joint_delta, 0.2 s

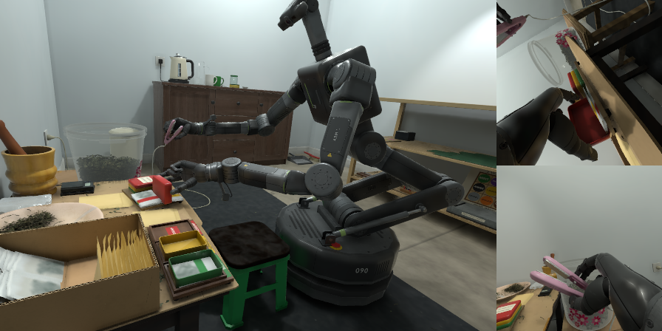R joints 58 34 -32 73 -35 20 119, 752 -178 161, 44 79 -42, 78 -11 61, 36, tips 13 20 124, 24 72 125, 6 70 125, -10 41 61, -22 40 55. L joints 43 24 -38 91 -48 -34 -2, 703 208 59, 79 57 -21, -59 81 -1, 96, tips 15 12 123, 24 -106 124, 7 -106 126, -10 -40 66, -22 -39 60. Torso joints 22. Base. Camera 538 1031 379, -11 -95 -28, -99 9 8

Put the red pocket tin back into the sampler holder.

R499500501501500500500485t501504499i500498500m500498500r500500500l500500500 L500500500500500500500487t500489502i500506502m500506500r500500500l500500500 B500500500
